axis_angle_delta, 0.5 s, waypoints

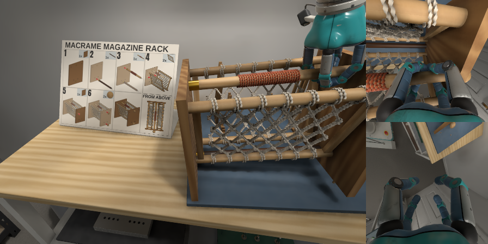R 362 -251 401, 34 3 -94, 72 -65 25, 45, tips 0 -29 123, 29 0 123, 0 29 123, -29 0 123. L 579 28 249, 21 -24 -95, 97 -8 23, 0, tips 0 7 118, 4 0 117, 0 -6 118, -4 0 119. Base. Head 37 34. Camera 148 53 379, 66 50 -56, 60 -80 0

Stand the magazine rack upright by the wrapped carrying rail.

right position: -0.1 0.0 0.0; gripper: 4.5; thumb: 0.0 0.0 0.0; index: 0.1 0.0 0.0; middle: 0.0 0.0 0.0; ring: 0.0 0.0 0.0
left position: 1.5 -2.1 -3.3; rotation: 0.87 0.49 -0.02 4.7; thumb: 0.0 -2.0 -1.6; index: -2.9 0.0 -2.8; middle: 0.0 3.2 -3.0; ring: 3.3 0.0 -3.4
